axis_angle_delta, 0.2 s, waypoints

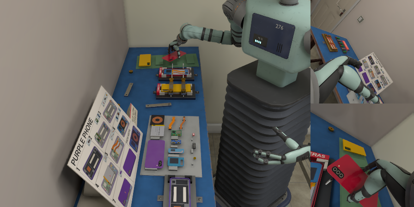R 48 -656 896, 0 0 -100, 18 -98 0, 48, tips 13 -2 105, 13 79 106, 6 37 53. L 417 291 1109, 17 -98 6, -94 -15 29, 81, tips 13 10 103, 18 -89 104, 3 -89 105. Base. Camera 984 622 1688, -42 -69 -59, -83 55 -5

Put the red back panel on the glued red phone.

right position: 1.4 2.5 0.1; rotation: -0.01 0.00 -1.00 12.5; gripper: 3.3; thumb: 0.0 1.0 0.2; index: 0.0 -1.0 0.1; middle: 0.0 0.0 0.0
left position: 0.0 0.0 0.0
base: 0.0 0.0 0.0
